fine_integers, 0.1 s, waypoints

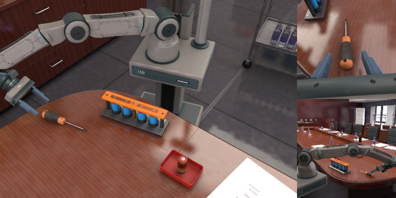R 544 -352 827, 2 80 -60, 100 -3 -2, 62. Camera 1170 320 1682, -67 -23 -71, -33 94 0
54381,-35237,82670,-16980,-16305,-8344,6244

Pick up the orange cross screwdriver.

54564,-35309,82219,-17000,-16319,-8404,6244
